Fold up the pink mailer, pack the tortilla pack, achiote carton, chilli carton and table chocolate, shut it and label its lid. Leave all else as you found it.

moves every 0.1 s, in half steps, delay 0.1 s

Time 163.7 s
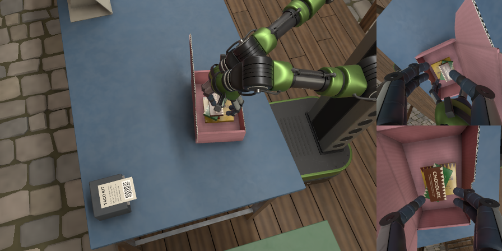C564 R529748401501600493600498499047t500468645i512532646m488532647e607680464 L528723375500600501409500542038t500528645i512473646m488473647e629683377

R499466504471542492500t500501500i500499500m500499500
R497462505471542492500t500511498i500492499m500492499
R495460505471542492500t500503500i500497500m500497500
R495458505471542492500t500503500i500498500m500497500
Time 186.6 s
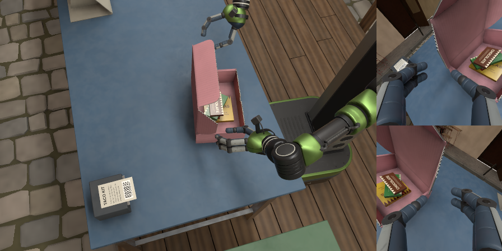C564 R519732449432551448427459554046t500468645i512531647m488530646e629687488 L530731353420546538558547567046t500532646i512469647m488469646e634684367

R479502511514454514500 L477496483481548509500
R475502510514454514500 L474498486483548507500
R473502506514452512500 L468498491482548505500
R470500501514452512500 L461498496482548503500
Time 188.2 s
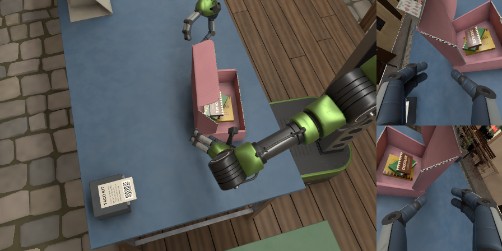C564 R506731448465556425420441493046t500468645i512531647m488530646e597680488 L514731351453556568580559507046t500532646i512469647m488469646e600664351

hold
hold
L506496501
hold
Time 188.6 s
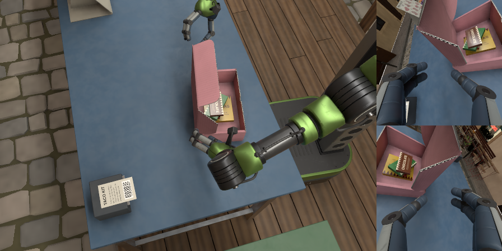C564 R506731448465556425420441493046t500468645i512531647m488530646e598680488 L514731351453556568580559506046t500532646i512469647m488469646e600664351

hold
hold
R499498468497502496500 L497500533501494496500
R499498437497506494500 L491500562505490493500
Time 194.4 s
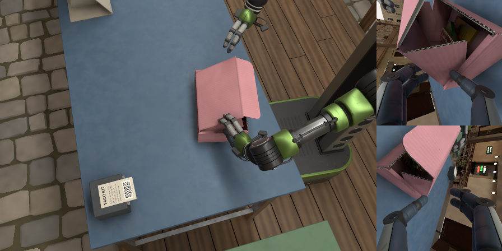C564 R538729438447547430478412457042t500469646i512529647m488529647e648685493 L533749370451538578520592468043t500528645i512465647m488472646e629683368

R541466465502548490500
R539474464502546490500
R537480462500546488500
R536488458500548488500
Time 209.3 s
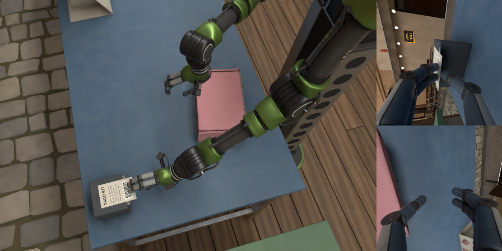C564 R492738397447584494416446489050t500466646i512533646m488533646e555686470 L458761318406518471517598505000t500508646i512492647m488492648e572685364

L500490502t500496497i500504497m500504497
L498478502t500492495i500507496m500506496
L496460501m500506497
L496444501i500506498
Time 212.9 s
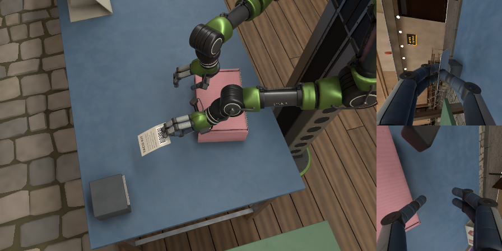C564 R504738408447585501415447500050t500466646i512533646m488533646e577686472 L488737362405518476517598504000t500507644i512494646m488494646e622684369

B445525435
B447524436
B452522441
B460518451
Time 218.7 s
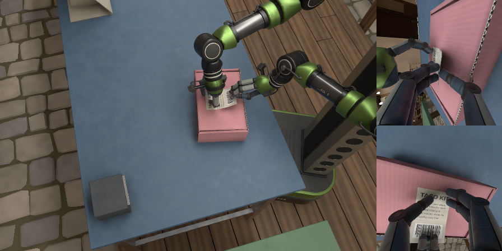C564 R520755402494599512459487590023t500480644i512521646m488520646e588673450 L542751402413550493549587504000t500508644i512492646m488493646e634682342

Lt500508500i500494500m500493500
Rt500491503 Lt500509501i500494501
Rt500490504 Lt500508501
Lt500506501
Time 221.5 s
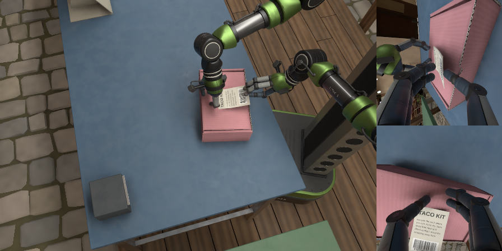C564 R519754401494599511459488591029t500475646i512521646m488520646e588673450 L555748403413550493549587504015t500517645i512485647m488485647e631680333

hold
Rt500502501
Rt500503501
Rt500503501
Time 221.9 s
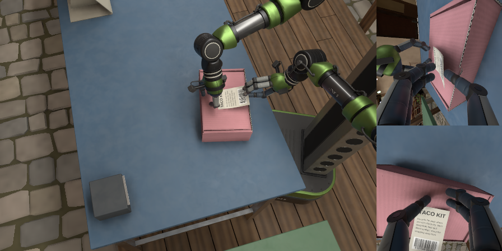C564 R519754401494599511459488591028t500475646i512521646m488520646e588673450 L555748403413550493549587504016t500517645i512485647m488485647e631680333

Rt500504501 Lt500500501
R505512507 Lt500501501i500505500m500506500
R506502501502500500500t500504500 Lt500501500
R508494499 Li500505500m500506500
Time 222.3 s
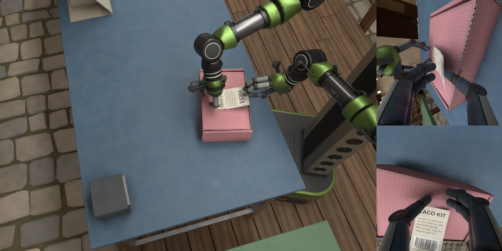C564 R520754400494599511459488591026t500477647i512521646m488520646e589673450 L555748403413550493549587504013t500518646i512488647m488488647e631680333

R508486499500500500500 Li500506500m500506500
R506476499t500502499 Li500505500m500506500
R506466501t500499499 Li500506500
R513462508502500502500 L504498501t500497499i500501499m500502499
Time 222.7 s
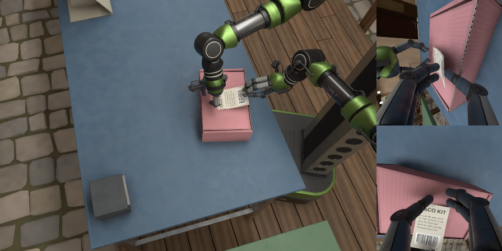C564 R520751400494599511459488591023t500480646i512521646m488520646e590674451 L554748403414550493550587504007t500518645i512494647m488495647e631680333

R530464524504502501500 Lt500494498i500502498m500503498
R535470529506504499500t500499500 Lt500493497i500503497m500504497
R528482524504504499500 Lm500503498
R516490514 Lt500497499i500502499
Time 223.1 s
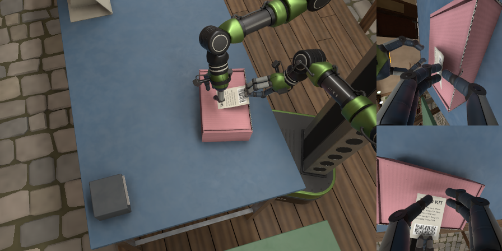C564 R524746403494599513461486591025t500478646i512521646m488520646e596678453 L554748403413550493550587504000t500513643i512496645m488498645e631680333

Lt500498500i500501500
hold
hold
hold
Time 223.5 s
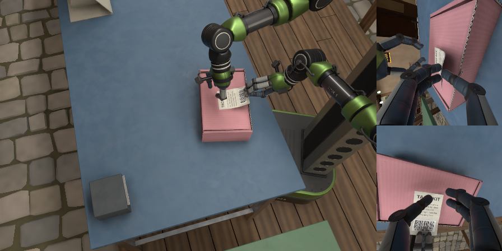C564 R525746404494599513461486591025t500478646i512521646m488520646e597678454 L554748403413550493550587504000t500512643i512496645m488498645e631680333

Li500503500
Li500503499
L504498501
Lt500497500m500502500
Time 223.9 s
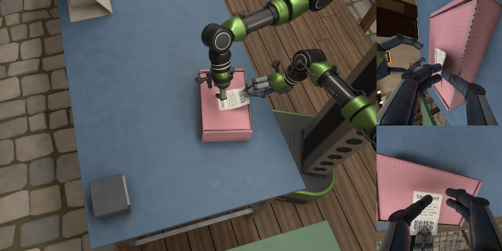C564 R525746404494599513461486591025t500478646i512521646m488520646e597678454 L554748403413550493550587504000t500512644i512497645m488498645e631680333

hold
L504500501t500497499m500503499
Lt500497499i500503499m500504498
hold
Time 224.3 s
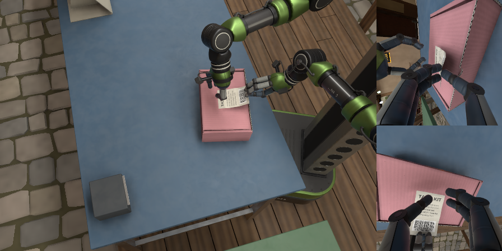C564 R525746404494599513461486591025t500478646i512521646m488520646e597678454 L555748403413550493550587504000t500512644i512496645m488498646e631680333

hold
R498498502 L502492500500502516500
R495496505498498500500 L500486500499504531500
R495494505 L494482499496504543500
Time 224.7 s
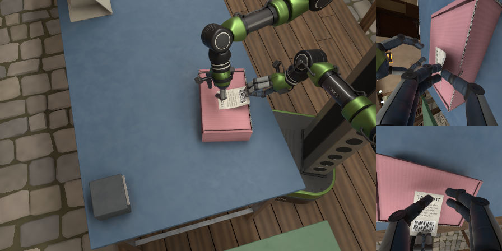C564 R525746404494599513461486591025t500478646i512521646m488520646e596678454 L555747403410544494544590503000t500512644i512497645m488498645e630680331

R499492504 L486480500497502547500
R500492502500500500500 L476482502498500541500m500503499
R502494502 L470486502499500531500
L468496501
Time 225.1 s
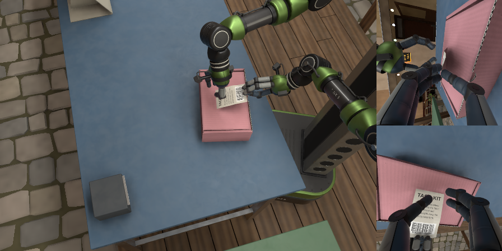C564 R524745405494599513461486591025t500478646i512521646m488520646e596678454 L551744403403523494523597502000t500512644i512497645m488498645e627680331

L472504500501500504500
R502500502 L482514499500500490500
R502504502 L492520499500500476500
R502512502 L500524500501500467500
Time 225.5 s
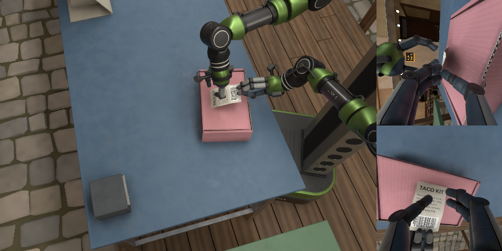C564 R524745405494599513461486591025t500478646i512521646m488520646e596678454 L547746403403525494525597501000t500512644i512497645m488498646e629681334

R502518502 L505524503503500463500
R504522501 L509520503503500463500
R506526501 L509514503503500465500
R508530501 L509508503502500473500t500496499
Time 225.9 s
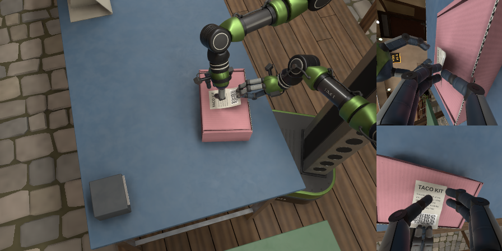C564 R524748405494599513461486591025t500478646i512521646m488520646e596678454 L548750403410544494544590503000t500512644i512497645m488498646e632681336

R506532501
R504528501
R502522502 Li500504499m500504499
R502518502
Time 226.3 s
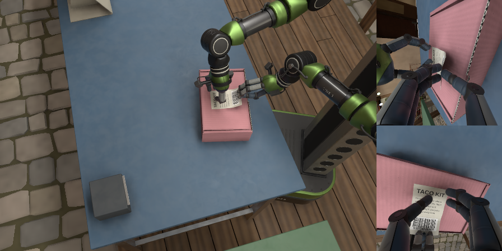C564 R525753405495599513460486591025t500478646i512521646m488520646e595677453 L548750403414550495550587503000t500511644i512497646m488498646e633681337

R502518502
R502516502 Li500504498
R502518502 Lt500495498
R503518504t500498501 Lm500505498
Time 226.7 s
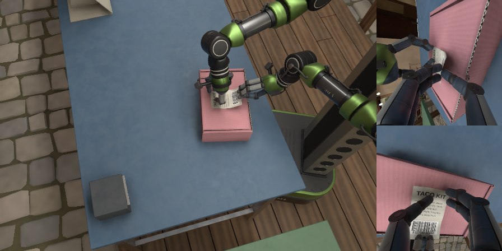C564 R525755404494599512460487591023t500481644i512521646m488520646e595677453 L549750403413550494550587503000t500512645i512498645m488498646e633681337

Rt500497501
Rt500495502
Lt500494498
Rt500493503
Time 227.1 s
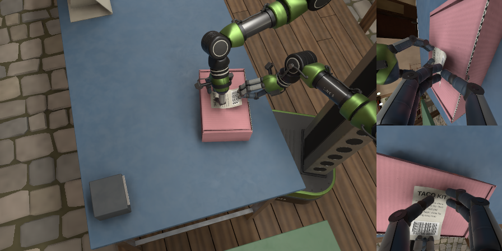C564 R525755404494599511460487591022t500482644i512521646m488520646e595677453 L549750403413550494550587503000t500512645i512498645m488498646e633681337

hold
Rt500492503
Rt500491504
L498500500
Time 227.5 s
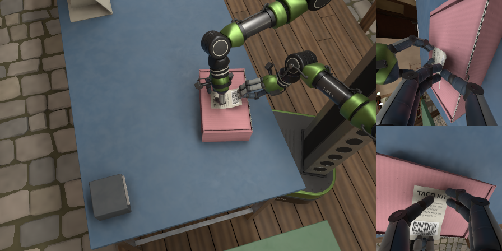C564 R525755404494599511460487591022t500481644i512521646m488520646e595677453 L549750403413550494550587503000t500511645i512497645m488498646e633681337

Rt500490504
Rt500490504
Rt500489504 L498500500
Rt500489504
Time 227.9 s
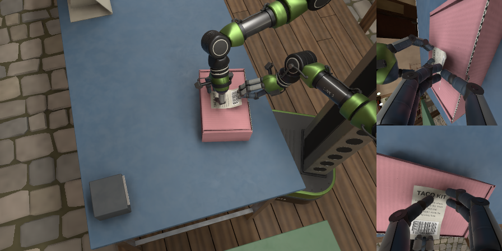C564 R525755404494599511460488591023t500481645i512521646m488520646e595677453 L548750403413550494550587503000t500511645i512497645m488498646e633681337

Rt500488504
R503518504
hold
Rt500487503 Lt500497499i500502500m500503499
Lt500501500i500501500m500501500
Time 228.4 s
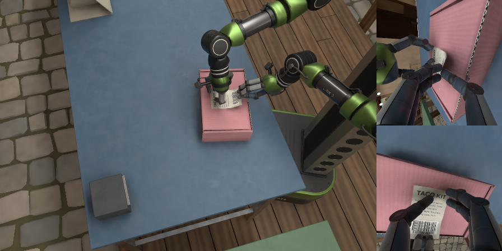C564 R525754404494599511460488591023t500480645i512521646m488520646e595677453 L548750403413550494550587503000t500511645i512497646m488498646e633681337

Rt500486503 Lt500502500i500498500m500498500
Rt500486504 Lt500503500i500497500m500497500
Lt500504500i500495500m500495500
Rt500485504 Lt500506500i500490500m500490500
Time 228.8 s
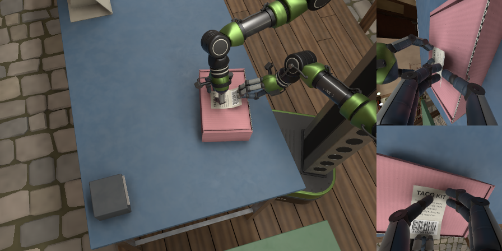C564 R525754404494599511460488591024t500480645i512521646m488520646e595677453 L548750403413550494550587503003t500514645i512495646m488495646e633681337

Lt500507500m500490500
Lt500506501i500493501
Rt500484503 Lt500505501i500496501
hold
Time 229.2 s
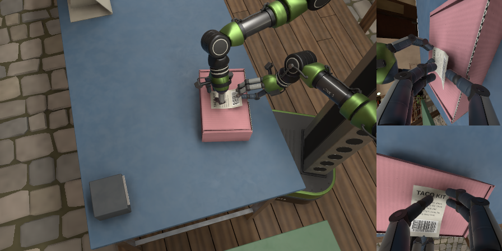C564 R525754405494599511460488591024t500480645i512521646m488520646e595677453 L548750403413550494550587503019t500522645i512486646m488486646e633681337

hold
Rt500484504
Rt500484504
Rt500483504 Lt500499500
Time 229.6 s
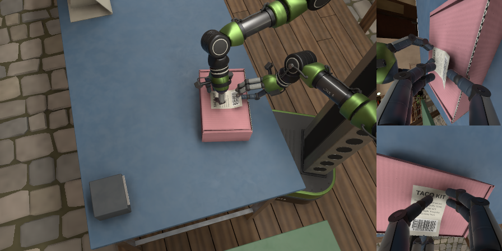C564 R525754405494599511460487591024t500479645i512521646m488520646e595677453 L548750403413550494550587503021t500523646i512485646m488485647e633681337

hold
Lt500498500
hold
Rt500483504
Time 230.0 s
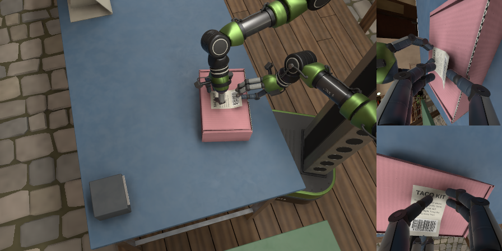C564 R525754405494599511460487591025t500479645i512521646m488520646e595677453 L548750403413550494550587503019t500522646i512485646m488485647e633681337

Lt500499500
Lt500499500
Rt500482504
hold
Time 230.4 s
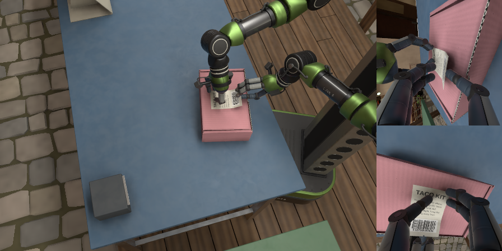C564 R525754405494599511460487591025t500478645i512521646m488520646e595677453 L548750403413550494550587503018t500520646i512485646m488485647e633681337

hold
hold
hold
hold
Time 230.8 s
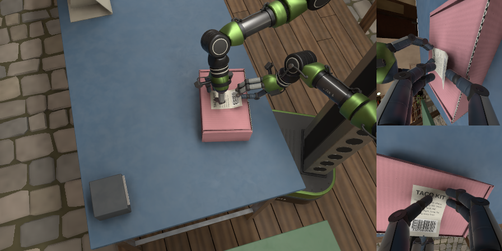C564 R525754405494599511460487591025t500478645i512521646m488520646e595677454 L548750403413550494550587503018t500520646i512485646m488485647e633681337

hold
hold
hold
hold
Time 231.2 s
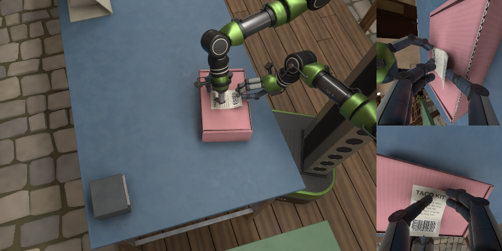C564 R525754405494599511460488591025t500478645i512521646m488520646e595677454 L548750403413550494550587503018t500520646i512485646m488485647e633681337

L498500498
hold
hold
hold
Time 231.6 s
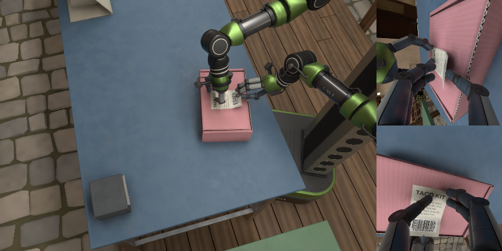C564 R525754405494599511460488591025t500478646i512521646m488520646e595677454 L548750403413550494550587503018t500520646i512485646m488485647e633681337

hold
L504502497
Rt500482503 L508502499
L510502499
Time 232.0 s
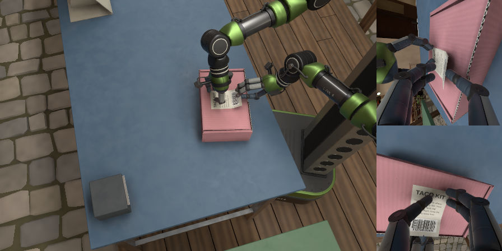C564 R525754405494599511460488591025t500478645i512521646m488520646e595677454 L548751403413550494550587503019t500521646i512485646m488485647e633681337

L512500498
L514498500t500499499
Rt500482504 L516498500
hold
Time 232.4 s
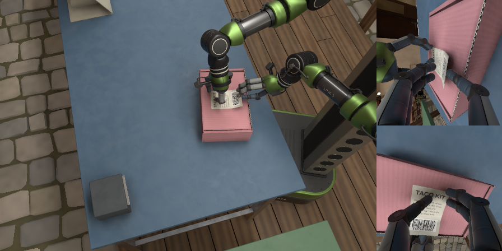C564 R525754405495599511460488591025t500478645i512521646m488520646e595677454 L550751403413550494550587503019t500521646i512485646m488485647e633681336

Lt500498499
Lt500497500
Lt500496500
hold
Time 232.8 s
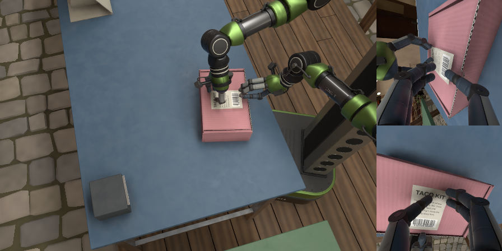C564 R525754405494599511460488591025t500478646i512521646m488520646e595677454 L551750403413550494550587503016t500518645i512485646m488485647e633681335

hold
L494488499501502496500
L486476500503502491500
L469470499502502488500
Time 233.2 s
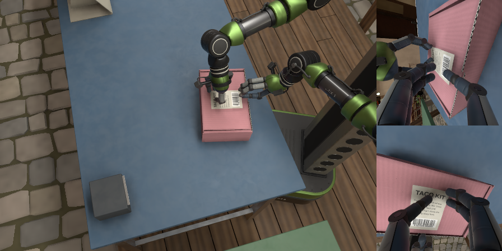C564 R525754405494599511460488591025t500478646i512521646m488520646e595677454 L550749403414551495551586503014t500516645i512485646m488485647e634681336

L453474497502502484500
L439484495501500482500
L435498496501500482500
L443512496502500484500
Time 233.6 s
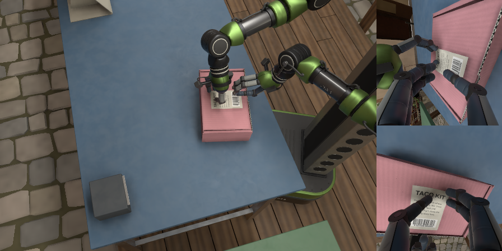C564 R525754405494599511460488591025t500478646i512521646m488520646e595677454 L542746403419559496559581503014t500516645i512485646m488485647e635682343

L455522497500500486500
L471526496
L485528496
L493526497
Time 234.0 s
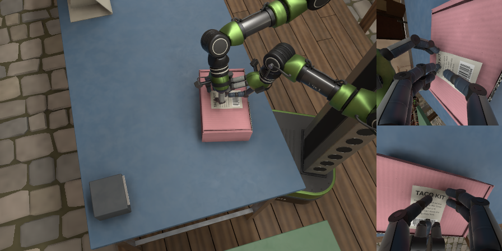C564 R525754405494599511460488591025t500478646i512521646m488520646e595677454 L537750403423564496564577503014t500516645i512485646m488485647e633684349

L498524498
Rt500482503 L500522498
L500520498
L500516498t500501501
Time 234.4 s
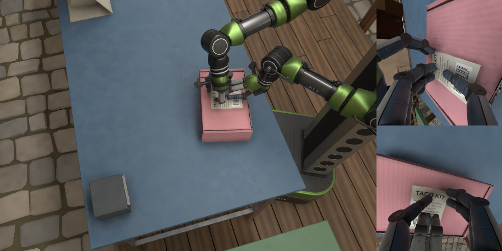C564 R525754405494599511460488591025t500478646i512521646m488520646e595677454 L537753403423564496564577503011t500514644i512485646m488485647e632684350

Lt500503502
L498508498t500506502
Lt500507503
Lt500509503
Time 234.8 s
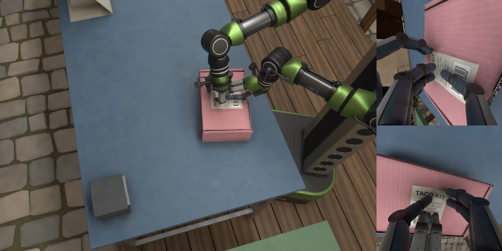C564 R525754405494599511461487591025t500478646i512521646m488520646e595677453 L537754403423564496564577503009t500511644i512485646m488485647e632684350

Lt500510503
Lt500511503
Lt500512504
Lt500512504
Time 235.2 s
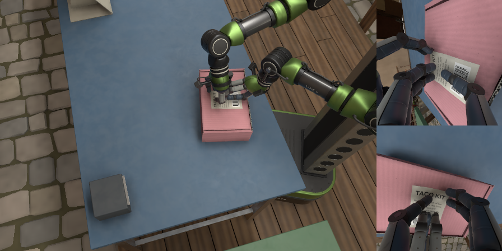C564 R525754405494599511461487591025t500478646i512521646m488520646e595677453 L537754403423564496564577503010t500512644i512485646m488485647e632684350

R502516498 Lt500513504
R497514494
R492512489 Lt500513504
R485510482 Lt500514504
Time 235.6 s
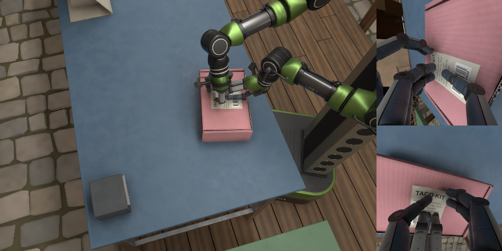C564 R524754404494599511460487591027t500476646i512521646m488520646e594677453 L537754403423564496564577503011t500513645i512485646m488485647e632684350

R481512479 Lt500514504
R478512477t500485503 L500506498t500515503
R483512484t500488502 L500494498
R491514491 L500482498t500515503
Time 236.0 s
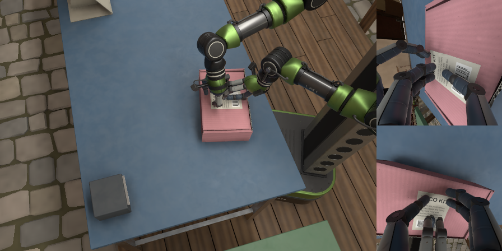C564 R521754401495599511460487591031t500473647i512521646m488520646e590674450 L536753403423564496564577503014t500516645i512485646m488485647e632684350

Rt500491502 L494478499t500514503
Rt500492502 L486478498
Rt500494502 L479484497t500505501
Rt500495502 L475494498t500500501
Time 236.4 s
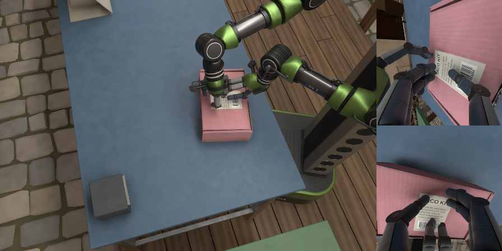C564 R521754401495599511460488591031t500473647i512521646m488520646e589674450 L535750402423564496564577503026t500528648i512485646m488485647e632684350

L477504497t500491498
Rt500496501 L486514498t500489497
Rt500497501 L492518499
L496522501t500495499
